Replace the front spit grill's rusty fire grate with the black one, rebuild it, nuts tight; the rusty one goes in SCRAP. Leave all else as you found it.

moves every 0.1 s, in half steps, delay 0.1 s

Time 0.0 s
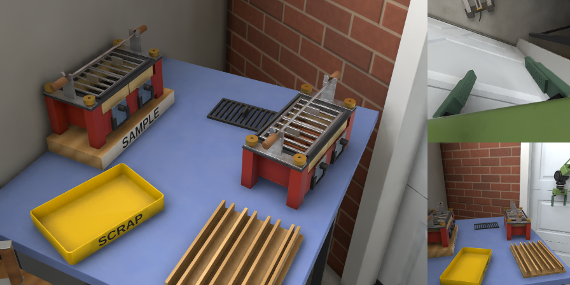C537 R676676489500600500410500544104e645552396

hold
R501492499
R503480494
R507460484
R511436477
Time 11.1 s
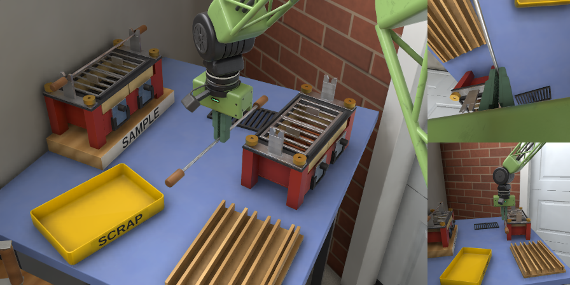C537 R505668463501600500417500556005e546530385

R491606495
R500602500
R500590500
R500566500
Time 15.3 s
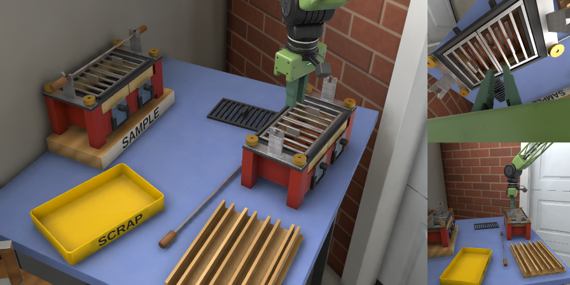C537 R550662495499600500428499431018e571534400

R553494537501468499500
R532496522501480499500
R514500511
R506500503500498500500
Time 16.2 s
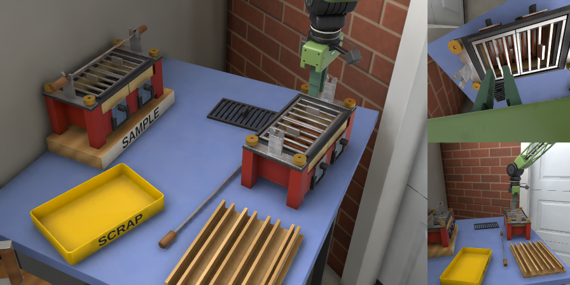C537 R561661502500600500444500417018e578537405

R500548500
R500556500
R500548500
R500532500
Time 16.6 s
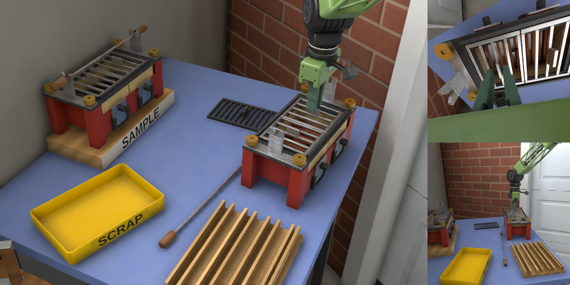C537 R561671502500600500444499417018e577541408

R500514500
hold
hold
R500498500501500499482
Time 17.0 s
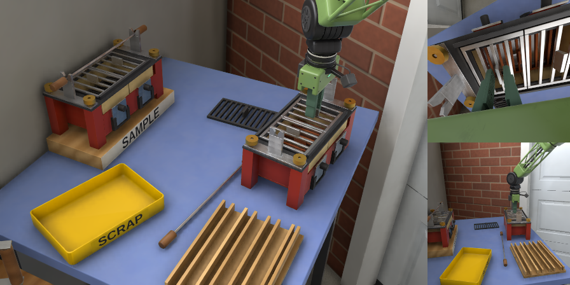C537 R561674502500600500444500417018e577543410

R500500500
R499500499500500500500
R500500500
hold
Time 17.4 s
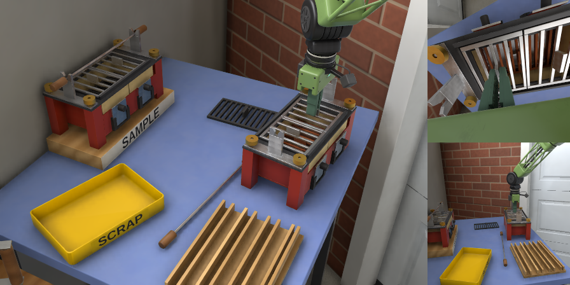C537 R560674502500600500444500417005e577543410

hold
hold
hold
R500486500
R500472500
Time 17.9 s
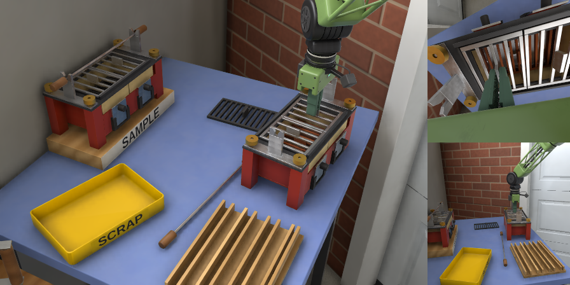C537 R561674502500600500444500417005e577543410

R494458500
R483454503
R451466511
R419482522
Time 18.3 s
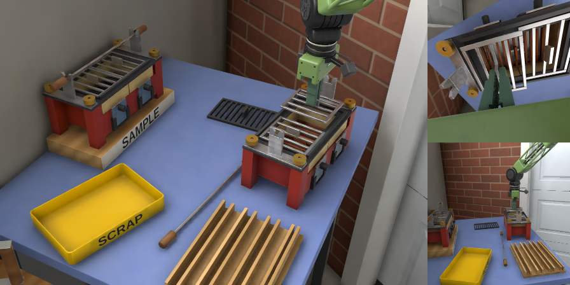C537 R560668502500600500444500417005e576540407

R399498525
R396502526
R396508526
R400520524
